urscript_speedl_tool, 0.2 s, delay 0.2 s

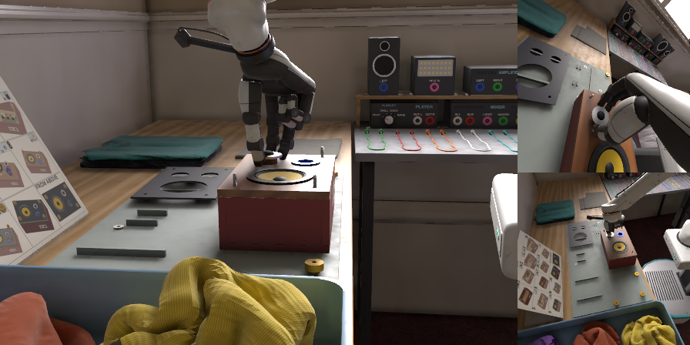R 14 219 1104, 0 100 1, 48 -1 88, 44, tips 22 33 176, 34 99 178, 9 97 178, -15 61 79, -32 60 72. Base. Camera 347, 0 23 97, 100 2 0

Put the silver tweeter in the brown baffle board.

speedl(in_tool([0.002, 0.007, -0.014, 0.00, 0.00, 0.00]), a=5)
rq_move(162)
set_thumb([-0.001, -0.016, 0.001])
set_index([-0.001, 0.009, 0.000])
set_middle([0.000, 0.009, 0.001])
set_ring([0.000, 0.000, 0.000])
set_little([0.000, 0.000, 0.000])
set_base([0.000, 0.000, 0.00])
